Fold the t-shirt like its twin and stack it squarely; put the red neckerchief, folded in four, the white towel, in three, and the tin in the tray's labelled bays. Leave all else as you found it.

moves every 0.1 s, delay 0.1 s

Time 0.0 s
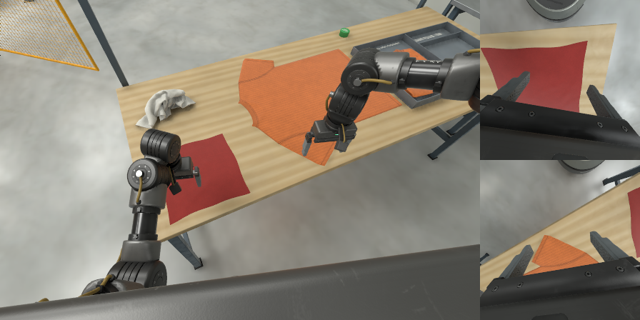C557 R568658357500600500401500488110e612563326 L454672333500600500401500488110e448640259 E493557

hold
E490496
E465487
E432475
E402464
E385457
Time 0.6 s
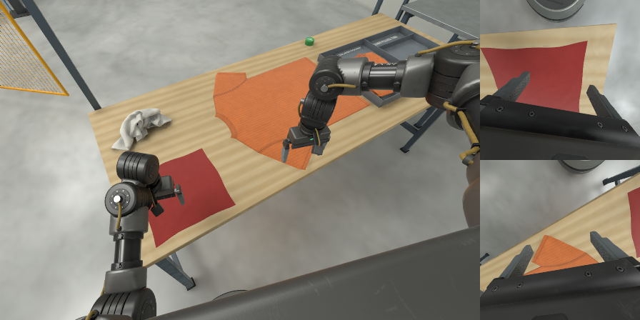C552 R536660368500600500406500465110e587565348 L431674317500600500406500465110e443642245 E480552

E385457
E403464
E436477
hold
hold
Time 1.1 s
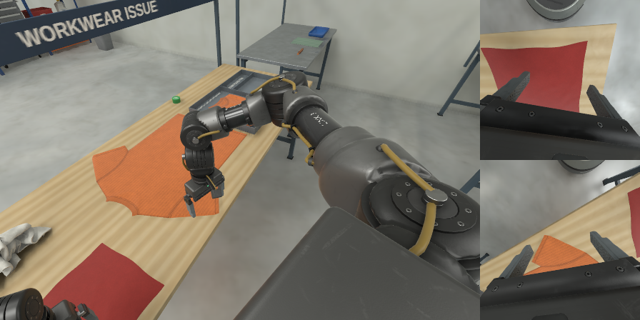C543 R470664367500600500432500426110e524569372 L399678274500600500432500426110e443645215 E453542

hold
hold
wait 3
B500500497
B500500490
B500500481
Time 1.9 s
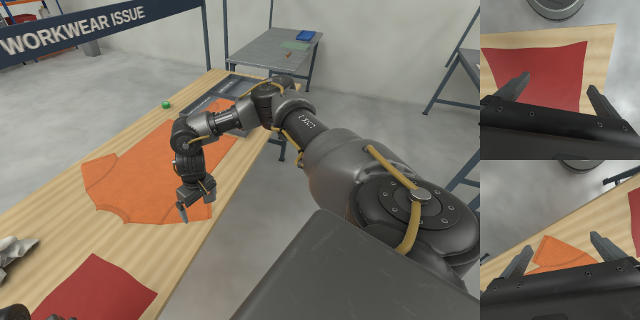C542 R468664366500600500433500425110e523569372 L399678273500600500433500425110e443645214 E452542

B500500472
R502500501 B500500464
B500500458
L501500501 B500500451
B500500444
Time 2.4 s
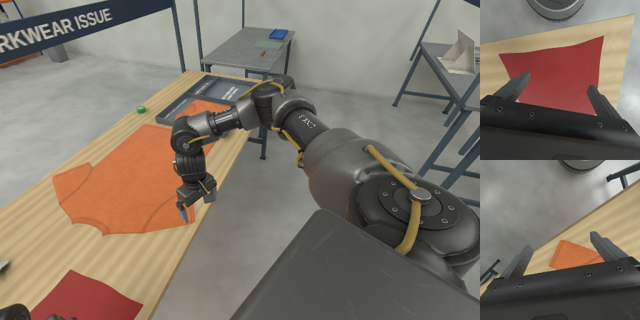C542 R469664366500600500433500425110e526569372 L399678273500600500433500425110e443645215 E452542

B500500439
R501500500 B500500433
L501499500 B500500428
R502500500 B500500426
B500500421
